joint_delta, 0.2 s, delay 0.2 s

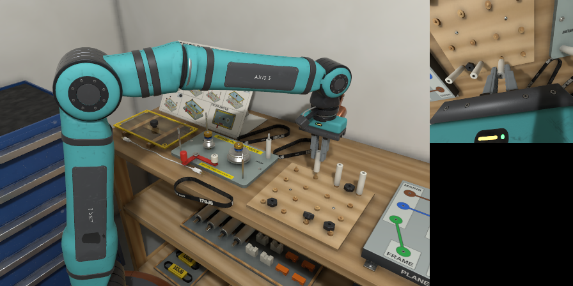R joints 45 5 97 0 77 -32, 524 -458 89, 0 -1 -100, 22 98 -1, 15. Camera -297 -589 612, 75 42 -51, 46 -89 -5

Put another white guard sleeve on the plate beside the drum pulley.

R480443461500596520485
